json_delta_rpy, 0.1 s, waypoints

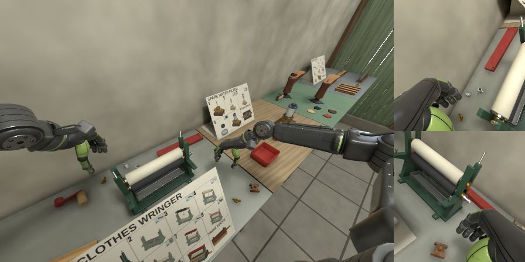R 454 -240 166, -19 17 -97, 73 68 -2, 58, tips 15 10 124, 21 83 125, 4 84 125, -13 84 122, -28 86 110. L 462 215 317, -6 -1 -100, -99 12 6, 70, tips 15 -4 124, 21 -89 125, 4 -89 125, -13 -90 122, -28 -91 108. Base. Head -14 40. Camera 106 -22 670, 75 -19 -64, -25 -97 0

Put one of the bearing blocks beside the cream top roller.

{"right": {"position": {"x": 5.4, "y": 17.8, "z": -50.4}, "rotation": {"roll": 3.1, "pitch": 1.8, "yaw": 4.2}, "grip": 0.60, "thumb": {"thumb_x": 0.1, "thumb_y": 0.6, "thumb_z": -0.1}, "index": {"index_x": -0.1, "index_y": -0.1, "index_z": -0.1}, "ring": {"ring_x": 0.0, "ring_y": 0.2, "ring_z": 0.0}, "little": {"little_x": 0.0, "little_y": -0.1, "little_z": 0.0}}, "left": {"position": {"x": -16.8, "y": 47.5, "z": 4.4}, "rotation": {"roll": 0.2, "pitch": -1.6, "yaw": -8.2}, "thumb": {"thumb_x": -0.1, "thumb_y": 0.9, "thumb_z": 0.1}, "index": {"index_x": 0.0, "index_y": -0.7, "index_z": 0.1}, "middle": {"middle_x": 0.0, "middle_y": -0.7, "middle_z": 0.2}, "ring": {"ring_x": 0.0, "ring_y": 0.2, "ring_z": 0.0}, "little": {"little_x": 0.0, "little_y": -1.1, "little_z": -0.6}}, "base": {"forward": 0.6, "left": -0.3, "turn_left": 0.0}}
